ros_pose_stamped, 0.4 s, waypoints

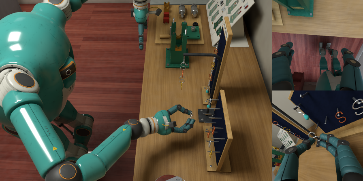R 625 -156 115, 86 43 -26, 18 -75 -64, 13, tips 0 -17 146, 12 15 147, -12 13 147. L 434 200 229, 0 0 -100, 0 -100 0, 126, tips 0 75 145, 12 -74 147, -12 -74 147. Base. Camera 514 -759 940, -9 66 -74, 100 7 -6
right_pose: {position: {x: 0.6250, y: -0.1561, z: 0.1147}, orientation: {x: -0.786, y: 0.105, z: -0.504, w: 0.341}}
right_gripper: {position: 0.0131}
right_thumb: {thumb_x: 0.0000, thumb_y: -0.0165, thumb_z: 0.1457}
right_index: {index_x: 0.0115, index_y: 0.0147, index_z: 0.1468}
right_middle: {middle_x: -0.0115, middle_y: 0.0126, middle_z: 0.1466}
left_pose: {position: {x: 0.4341, y: 0.2004, z: 0.2288}, orientation: {x: 1.000, y: 0.000, z: 0.000, w: 0.000}}
left_gripper: {position: 0.1261}
left_thumb: {thumb_x: 0.0000, thumb_y: 0.0751, thumb_z: 0.1454}
left_index: {index_x: 0.0115, index_y: -0.0741, index_z: 0.1465}
left_middle: {middle_x: -0.0115, middle_y: -0.0741, middle_z: 0.1465}
base: {forward: 0.0000, left: 0.0000, turn_left: 0.000}

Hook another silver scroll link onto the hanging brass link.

right_pose: {position: {x: 0.6142, y: -0.1366, z: 0.1290}, orientation: {x: -0.791, y: -0.069, z: -0.422, w: 0.438}}
right_gripper: {position: 0.0107}
right_thumb: {thumb_x: 0.0000, thumb_y: -0.0147, thumb_z: 0.1447}
right_index: {index_x: 0.0115, index_y: 0.0132, index_z: 0.1469}
right_middle: {middle_x: -0.0115, middle_y: 0.0125, middle_z: 0.1466}
left_pose: {position: {x: 0.4341, y: 0.2004, z: 0.2287}, orientation: {x: 1.000, y: 0.000, z: 0.000, w: 0.000}}
base: {forward: 0.0002, left: -0.0001, turn_left: 0.000}
